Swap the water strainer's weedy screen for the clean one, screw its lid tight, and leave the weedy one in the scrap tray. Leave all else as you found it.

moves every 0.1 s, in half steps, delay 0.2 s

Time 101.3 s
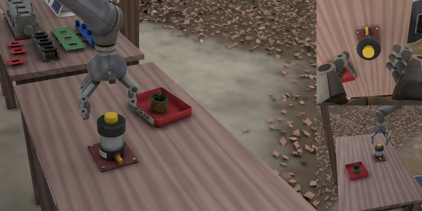C531 R468658518504600502402504479115t500430676i530573677m500568678r470567678e381545531

R453462481510500475500
R467474486507500482500
R479484492505500488500
R490494495
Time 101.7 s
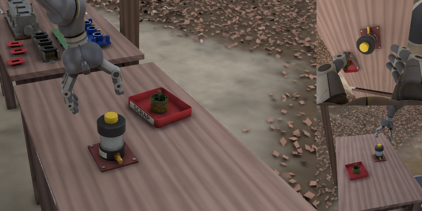C531 R459648514524597510405525481114t500431676i530568678m500568678r470567678e363527523

hold
R500500502
hold
hold
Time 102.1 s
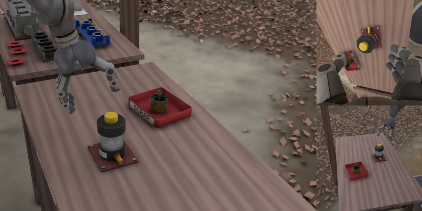C531 R457647513527596512406529481114t500430676i530568678m500568678r470567678e359522519

hold
hold
hold
hold
